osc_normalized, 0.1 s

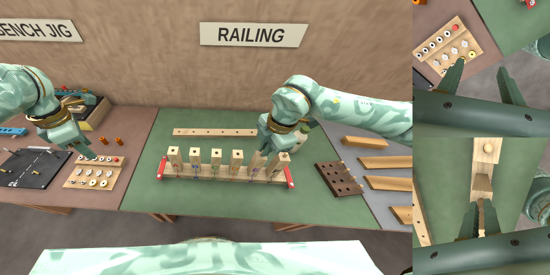R 378 -198 1021, 0 0 -100, -97 -25 0, 10. L 377 352 1055, -1 1 -100, -78 -63 0, 53. Base. Head -1 52. Camera 124 -1 1417, 62 -1 -78, -2 -100 0

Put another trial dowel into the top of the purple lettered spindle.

[-0.001, 0.001, -0.028, 0.000, 0.000, 0.000, 1.00, 0.000, 0.000, 0.000, 0.000, 0.000, 0.000, 0.03, 0.000, 0.000, 0.000, 0.000, 0.000]
